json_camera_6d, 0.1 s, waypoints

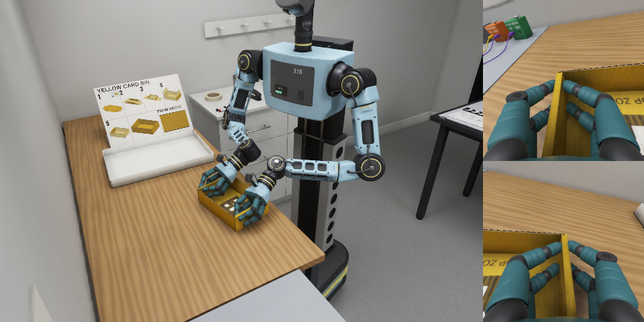R -131 108 1244, -73 67 -14, -59 -51 63, 3, tips 19 -8 125, 19 11 131, -19 7 130, -19 -12 127. L 0 188 1104, -55 75 -36, -67 -14 73, 4, tips 19 5 127, 19 -15 130, -19 -10 129, -19 10 128. Base. Camera 753, -4 -86 -50
{"right": {"position": [-0.131, 0.108, 1.244], "rotation": [-0.348, -0.543, -0.764, -0.587, -0.509, 0.629], "gripper": 0.003, "thumb": [0.019, -0.008, 0.125], "index": [0.019, 0.011, 0.131], "middle": [-0.019, 0.007, 0.130], "ring": [-0.019, -0.012, 0.127]}, "left": {"position": [0.000, 0.188, 1.104], "rotation": [-0.498, -0.645, -0.579, -0.668, -0.141, 0.731], "gripper": 0.004, "thumb": [0.019, 0.005, 0.127], "index": [0.019, -0.015, 0.130], "middle": [-0.019, -0.010, 0.129], "ring": [-0.019, 0.010, 0.128]}, "base": [0.000, 0.000, 0.000]}

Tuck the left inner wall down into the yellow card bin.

{"right": {"position": [-0.130, 0.115, 1.247], "rotation": [-0.308, -0.566, -0.765, -0.624, -0.487, 0.611], "gripper": 0.000, "thumb": [0.019, -0.002, 0.123], "index": [0.019, -0.019, 0.111], "middle": [-0.019, -0.021, 0.111], "ring": [-0.019, 0.002, 0.121]}, "left": {"position": [-0.003, 0.190, 1.104], "rotation": [-0.503, -0.653, -0.567, -0.657, -0.137, 0.741], "gripper": 0.000, "thumb": [0.019, -0.002, 0.123], "index": [0.020, 0.017, 0.111], "middle": [-0.020, 0.010, 0.118], "ring": [-0.019, -0.017, 0.111]}, "base": [0.000, 0.000, -0.001]}
